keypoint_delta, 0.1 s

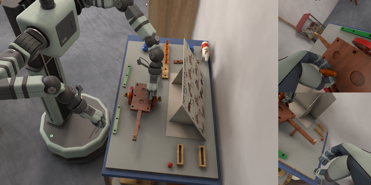R -157 986 615, 8 100 -3, 94 -8 -32, 18, tips 13 24 105, 19 55 106, 5 54 106, -9 33 55. L 71 1056 831, 2 100 1, 15 -1 99, 22, tips 12 -22 105, 20 -56 105, 5 -57 106, -8 -34 55. Base. Camera 1171, 1 78 62, 100 -2 0

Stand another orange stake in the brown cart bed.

R500500500496500501504500498t500500500i500500500m499499500r500500500 L500495500500500504499500495t500500500i500501500m500500500r500500500 B500500500
